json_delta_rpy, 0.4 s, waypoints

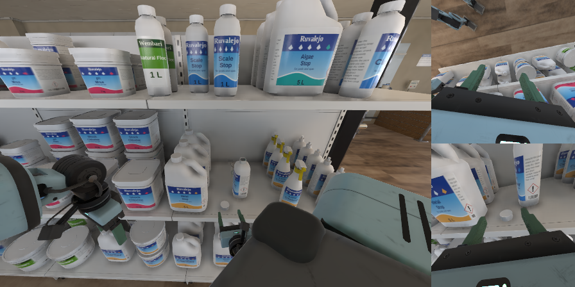R 360 -386 75, 80 -58 -15, -58 -81 0, 75. L 482 -19 222, 0 1 -100, 94 35 0, 75. Camera 106 -63 628, 64 -61 -46, -69 -73 0

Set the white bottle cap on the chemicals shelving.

{"done": true}
